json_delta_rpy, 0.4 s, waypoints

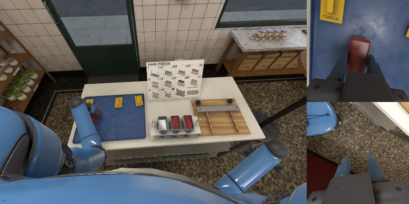R 316 -443 982, 0 0 -100, 87 -49 0, 40. L 444 508 926, 23 7 -97, 26 -96 0, 45. Base. Camera 100 14 1744, 54 10 -84, 19 -98 0

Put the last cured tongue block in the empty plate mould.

{"right": {"position": {"x": -0.2, "y": -0.5, "z": -0.2}}, "left": {"position": {"x": 22.1, "y": -134.5, "z": 74.2}, "rotation": {"roll": -0.8, "pitch": 0.8, "yaw": -0.5}, "grip": 0.36}}
